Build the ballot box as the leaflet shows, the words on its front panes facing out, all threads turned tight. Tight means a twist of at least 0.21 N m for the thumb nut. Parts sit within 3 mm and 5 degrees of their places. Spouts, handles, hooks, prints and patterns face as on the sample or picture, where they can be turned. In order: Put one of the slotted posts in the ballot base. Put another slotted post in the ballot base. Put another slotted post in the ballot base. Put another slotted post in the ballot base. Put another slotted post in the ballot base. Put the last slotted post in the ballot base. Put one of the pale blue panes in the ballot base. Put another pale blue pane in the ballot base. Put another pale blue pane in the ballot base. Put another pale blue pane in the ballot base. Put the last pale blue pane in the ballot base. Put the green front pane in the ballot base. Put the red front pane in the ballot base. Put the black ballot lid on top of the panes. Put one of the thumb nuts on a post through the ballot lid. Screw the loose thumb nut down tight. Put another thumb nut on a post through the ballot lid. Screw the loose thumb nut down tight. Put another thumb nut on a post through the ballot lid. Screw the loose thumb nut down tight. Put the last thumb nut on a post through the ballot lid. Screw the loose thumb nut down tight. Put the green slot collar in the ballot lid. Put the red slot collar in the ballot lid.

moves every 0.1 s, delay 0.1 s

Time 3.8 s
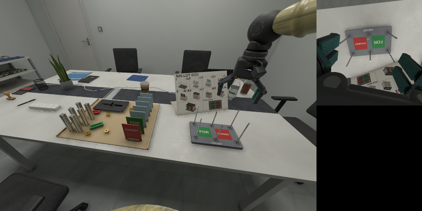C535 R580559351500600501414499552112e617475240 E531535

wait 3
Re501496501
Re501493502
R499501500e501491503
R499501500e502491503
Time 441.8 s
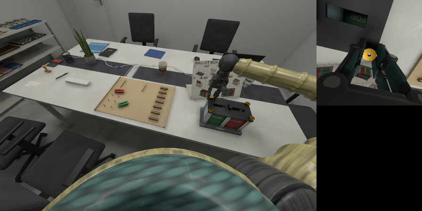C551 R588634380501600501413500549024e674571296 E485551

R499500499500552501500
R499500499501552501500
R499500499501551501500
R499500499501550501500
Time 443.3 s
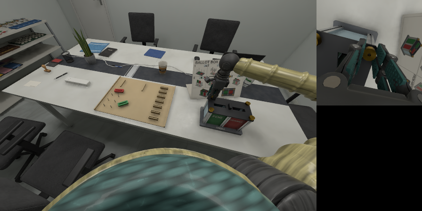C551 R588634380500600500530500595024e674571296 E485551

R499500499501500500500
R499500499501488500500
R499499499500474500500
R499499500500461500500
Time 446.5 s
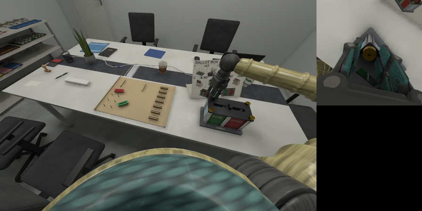C551 R588634380499600501593500538037e674571295 E485551

hold
R499500499500501500500
R499500499501504500500
R499500499501512500500
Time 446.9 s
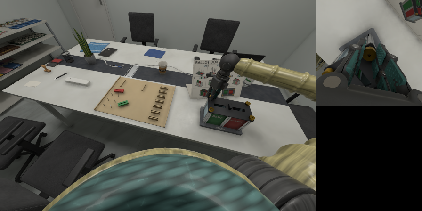C551 R588634380499600501589500545024e674571295 E485551

R499500499500522500500
R499500500500536500500
R499500500500546500500
R499500500500551500500
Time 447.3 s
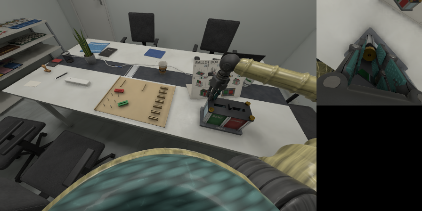C551 R588634380499600502600501504024e674571295 E485551

R499500500500551500500
R499500499500551500500
R500500499500551501500
R500500499500551501500
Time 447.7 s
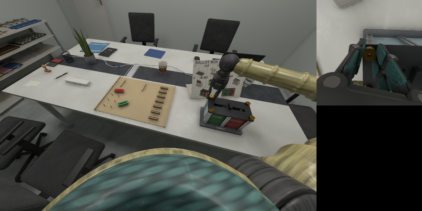C551 R588634380500600502574501433024e674571295 E485551

R500500499500551500500
R499500499500551500500
R499500499500551500500
R500500499500551500500
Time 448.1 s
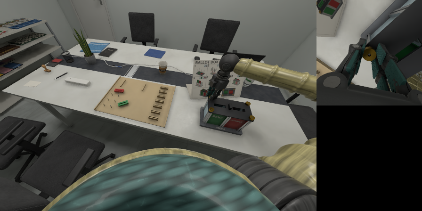C551 R588634380500600502506502400024e674570296 E485551

R500500499500552501500
R500500499500552501500
R500500499500552500500
R500500499500551500500
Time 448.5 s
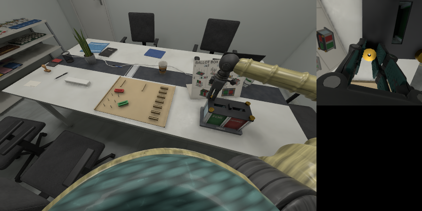C551 R588634380500600502434501425024e674570296 E485551

R499500499500551500500
R499500499500552500500
R499500499500551501500
R499500499500551501500
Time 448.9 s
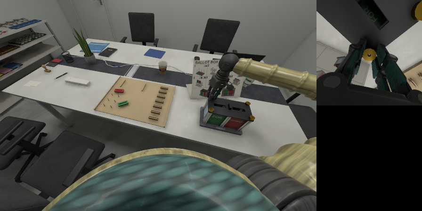C551 R588634380501600501400501493024e674570296 E485551

R499500499500552501500
R499500499500551501500
R499500499500551501500
R499500499500551501500
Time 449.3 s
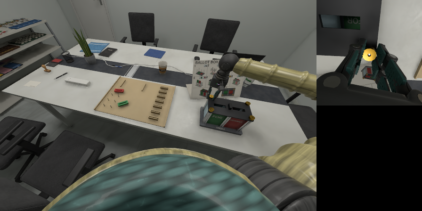C551 R588634380501600500424500565024e674569296 E485551

R499500499501552501500
R499500499501552501500
R499500499501550501500
R499500499501542501500
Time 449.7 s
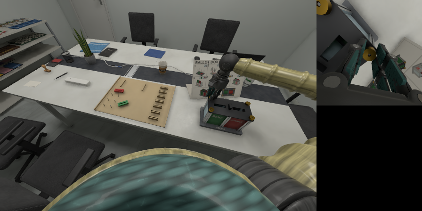C551 R588634380500600500492500600024e674570296 E485551

R499500499500531500500
R499500499500517500500
hold
hold
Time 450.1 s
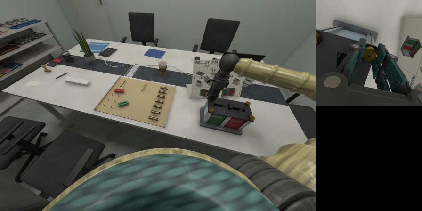C551 R588634380500600501530500595024e674570296 E485551

R499500499500501500514
R499500499500500500500
R499499499500488500500
R499499500500474500500
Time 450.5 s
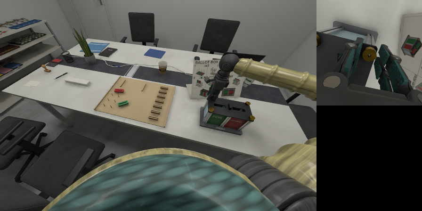C551 R588634379500600501528500596038e674570296 E485551

R500500500500461500500
R500500500500453500500
R500499500500449500500
R499499500500449500500
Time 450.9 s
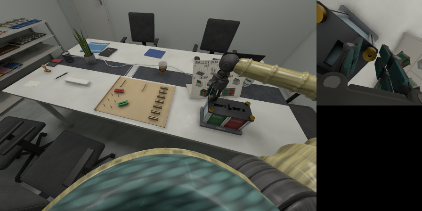C551 R588635380500600500468500595038e674570296 E485551

R499500500500449500500
R499500500500449500500
R500499500501448499500
R500499499501449499500
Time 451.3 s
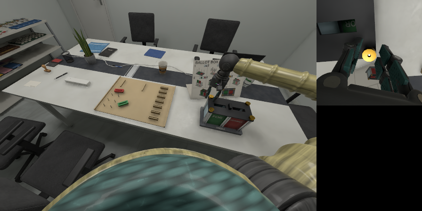C551 R588635380500600500410500545038e674570296 E485551

R499499499500449500500
R499500500499449500500
R499500500500449499500
R499500499500449499500
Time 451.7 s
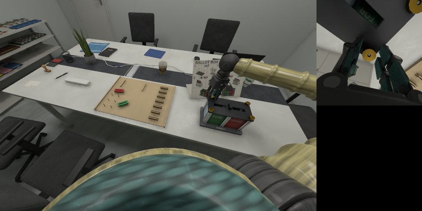C551 R588635380500600501405501469038e674570296 E485551

R499499499500449500500
R500499500500449500500
R500499500500448500500
R499500500500448500500
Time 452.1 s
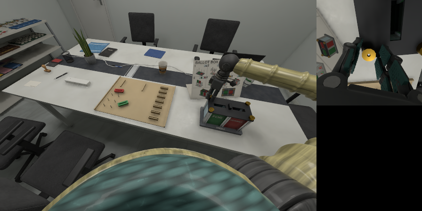C551 R588634380500600501454501411038e674570295 E485551

R499500500500448500500
R499499499500449499500
R500499499500449499500
R499500500500449500500
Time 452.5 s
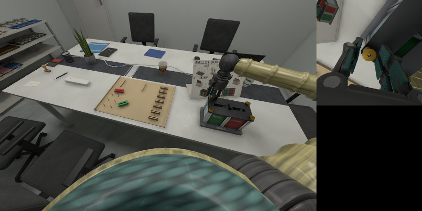C551 R588634379500600502531501405038e674570295 E485551

R499500500500449500500
R500499500500449500500
R500499499500449500500
R499500499500449500500
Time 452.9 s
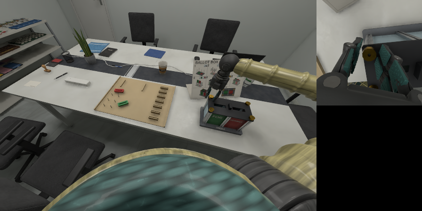C551 R588634380500600501589501454038e674570295 E485551

R499500500500449500500
R499499500500451500500
R499499500500458500500
R500499500501469500462
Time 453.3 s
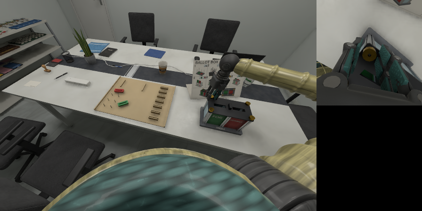C551 R588634380499600501597501526038e674570295 E485551

R500500500501484500500
hold
R499500499500501499500
R499500499500504500500
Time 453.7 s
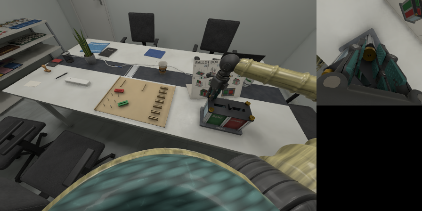C551 R588634380499600502589500546024e674570295 E485551

R499500499499512500500
R499500499499522500500
R499500499500534500500
R499500499500545500500
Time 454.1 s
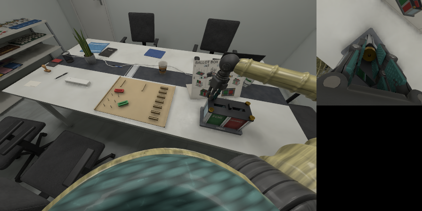C551 R588634380499600502598500522024e674570295 E485551

R499500499500549500500
R499500499500550501500
R499500499500551501500
R499500499500551500500
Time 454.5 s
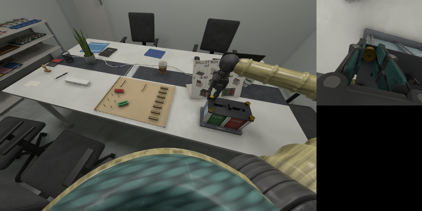C551 R588634380500600502587501451024e674570295 E485551

R499500499500551500500
R499500499500550501500
R499500499500550501500
R500500499500551500500
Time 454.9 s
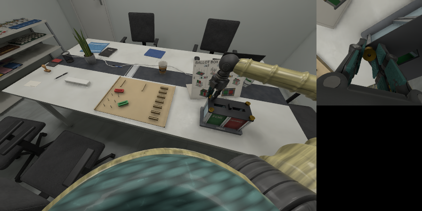C551 R588635380500600502529501404024e674569296 E485551

R499500499500551500500
R499500499500551500500
R499500499500550500500
R500500499500549500500
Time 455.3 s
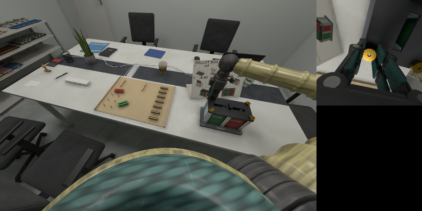C551 R588635380501600501454501411024e674569296 E485551

R500500499501540500500
R500500499501530500500
R499500499500525500500
R499500499500524500500
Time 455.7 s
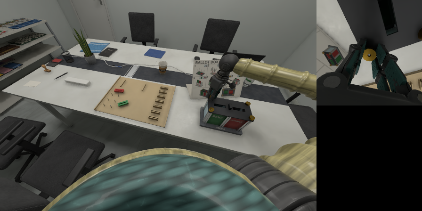C551 R588635380501600501414501449024e674569296 E485551

R499500499500524500500
R500500499500524500500
R500500499500525500500
R500500499500525500500
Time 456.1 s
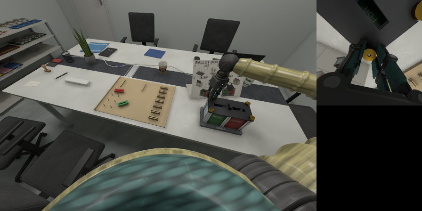C551 R588635380501600501401501484024e674569296 E485551

R499500499500524500500
R499500499500524500500
R499499499500525500500
R499499499500524500500
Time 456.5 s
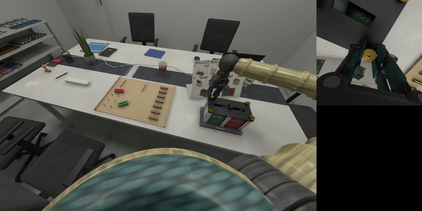C551 R588635380500600501402500520024e674569296 E485551

R499499499500519500500
R499499499500497500500
hold
hold
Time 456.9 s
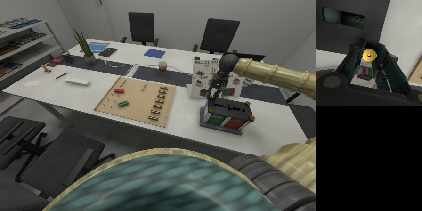C551 R588635380500600501405500531024e674569296 E485551

hold
hold
R499499500500499500520
hold
hold
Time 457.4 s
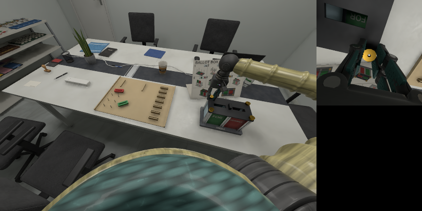C551 R588635380500600501405500531036e674569296 E485551

hold
hold
hold
R500493499500498500500
R499486499500496500500
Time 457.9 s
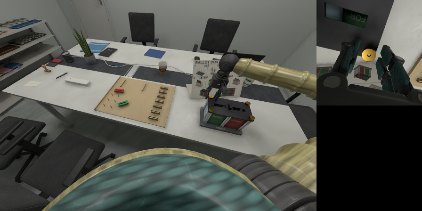C551 R588634380500600501404500529044e674569296 E485551

R494480500500493500500
R489477501500491499504
R485483501500489499500
R482492502500489500500
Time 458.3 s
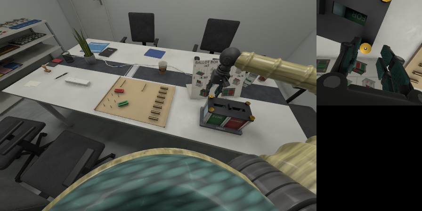C551 R584625380501600501401500516048e673563299 E485551

R475498502500488501500
R466501503500487500500
R456502504500485500500
R450502505500483500500e468459540
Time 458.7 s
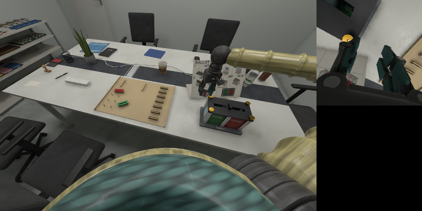C551 R569626382500600501400500496048e664547310 E485551

R447502504500482500500e465464541
R447502505500481501500e461468541
R447502506499481501500e459472540
R447502506500481501500e457477538
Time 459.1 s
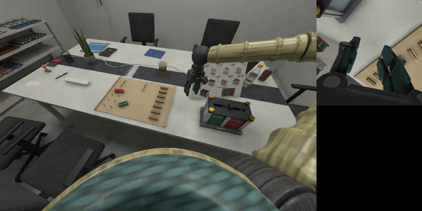C551 R547627384501600500405501468048e647532329 E485551

R447502505500482501500e457482536
R447502505500482501500e455485535
R447503505500481501500e455488533
R447503506500481501500e455492531
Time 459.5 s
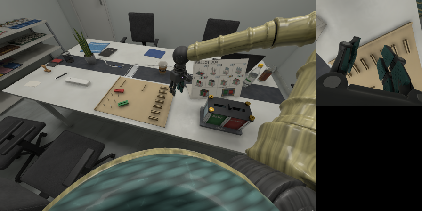C551 R524628386501600500418501443048e627525345 E485551

R447502506500481501500e454495529
R447502506500482501500e456496526
R447502506501482501500e453499525
R447502506501482501500e454501523
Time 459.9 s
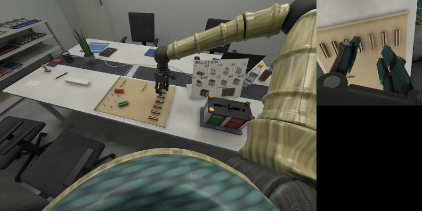C551 R501629389501600500437501422048e605523357 E485551

R447502505500481501500e454503521
R447502505500481501500e453504519
R447502506500482501500e453506518
R447502506500482501500e454508516
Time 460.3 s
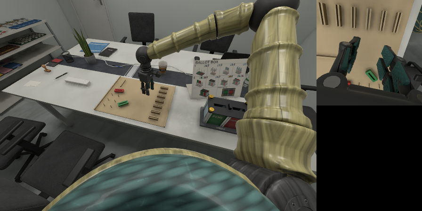C551 R478630391500600500461500408048e584525366 E485551

R447503506501481501500e454509514
R448503506501481501500e454511512
R450502506500482501500e456511510
R454502505500483500500e459512508
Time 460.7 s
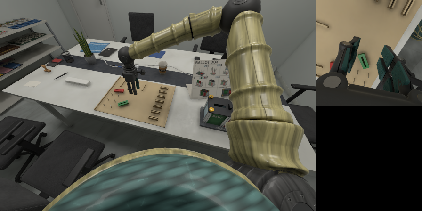C551 R455631394500600499489499401048e564529372 E485551

R463503504501482500500e467512506
R472505503501482501500
R479506503500485501500
R480510503500488501500
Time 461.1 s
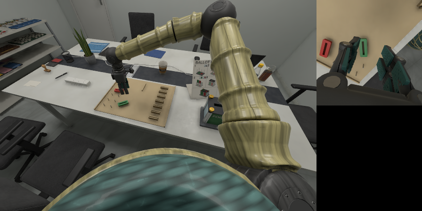C551 R441633395500600500514500401048e551534374 E485551

R476520502501488501500
R475531502501486500500e475525506
R481537502500485500500e479530507
R490539501500487501500e486528506
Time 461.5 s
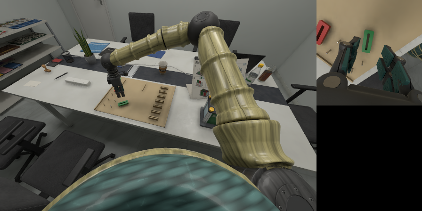C551 R432646396500600500534499406048e542544376 E485551

R497530500501492501500
R499518499
R500507500500499500500
hold
